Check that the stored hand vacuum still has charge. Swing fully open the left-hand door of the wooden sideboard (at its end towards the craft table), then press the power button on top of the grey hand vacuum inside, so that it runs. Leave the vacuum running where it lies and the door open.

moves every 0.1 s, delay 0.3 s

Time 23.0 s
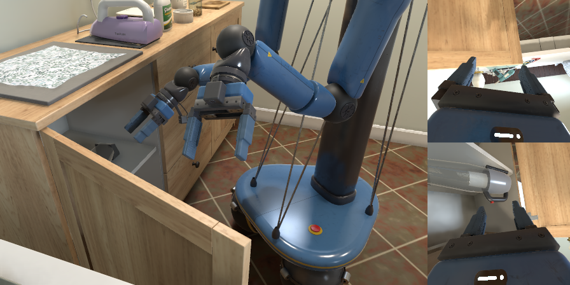C531 R441625467432556453557500418058e546590541 L502582373482563424586474457094e577587441

hold
hold
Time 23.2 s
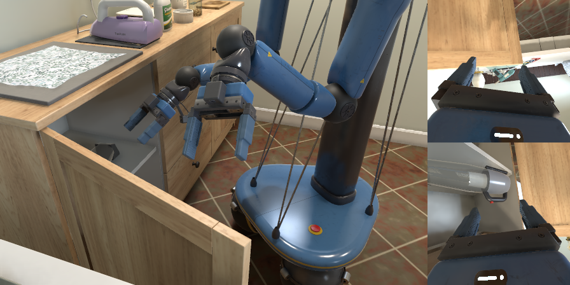C531 R443625467433556452558500419087e547590542 L502582373482563424586474457094e577587441

hold
hold
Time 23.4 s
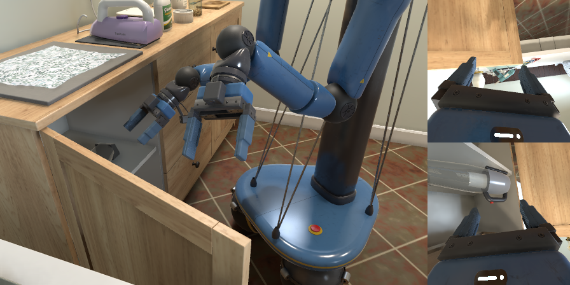C531 R442625467433556452558500419094e547590542 L502582373482563424586474457094e577587441

hold
hold
R500499501
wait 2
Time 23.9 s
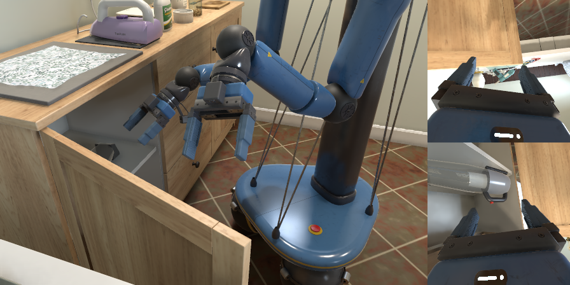C531 R442625467433556452558500419094e547590542 L502582373482563424586474457094e577587441

hold
hold
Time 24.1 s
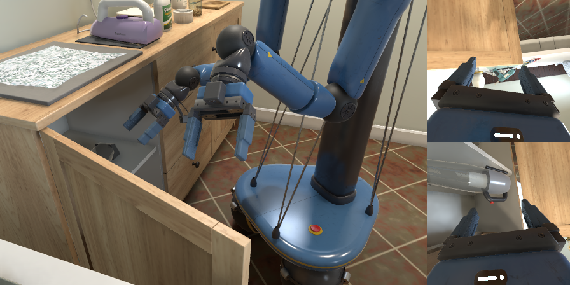C531 R442625467433556452558500419094e547590542 L502582373482563424586474457094e577587441

hold
hold
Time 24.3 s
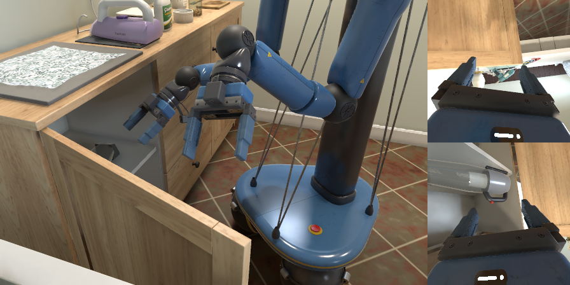C531 R442625467433556452558500419094e547590542 L502582373482563424586474457094e577587441

hold
hold
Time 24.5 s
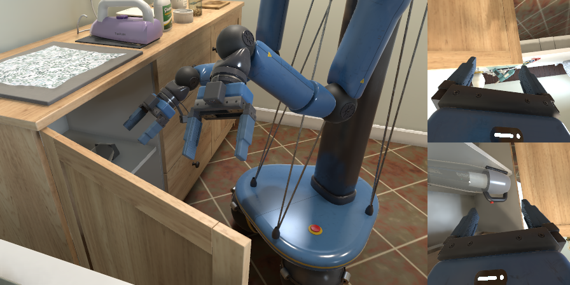C531 R442625467433556452558500419094e547590542 L502582373482563424586474457094e577587441

hold
hold
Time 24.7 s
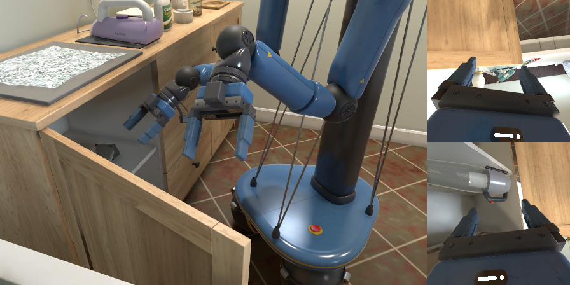C531 R442625467433556452558500419094e547590542 L502582373482563424586474457094e577587441

done
